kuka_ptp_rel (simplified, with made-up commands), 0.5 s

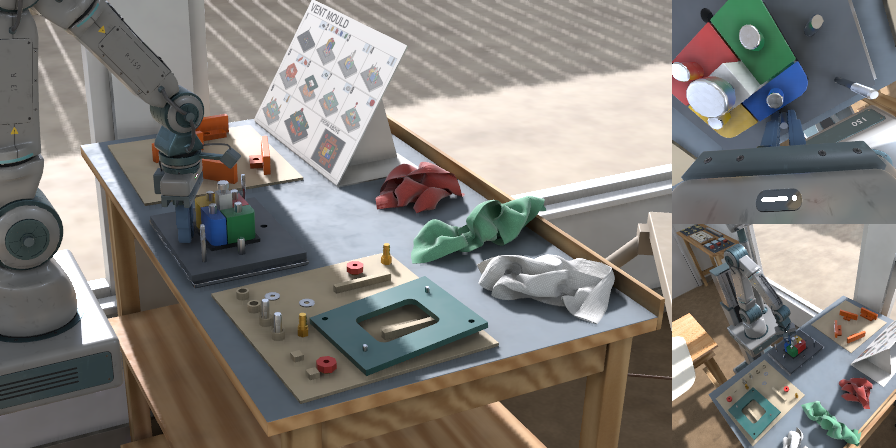R joints -3 -1 7 142 1 38 39, 337 47 885, 1 1 -100, -50 -86 -1, 11. Torso joints 427. Base. Camera -125 -1539 1674, 38 82 -43, 91 -43 0

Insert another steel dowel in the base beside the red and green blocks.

PTP_REL {A1 0.00, A2 -1.48, A3 -0.03, A4 -0.79, A5 0.22, A6 2.25, A7 -0.20}
GRIP(25.6)
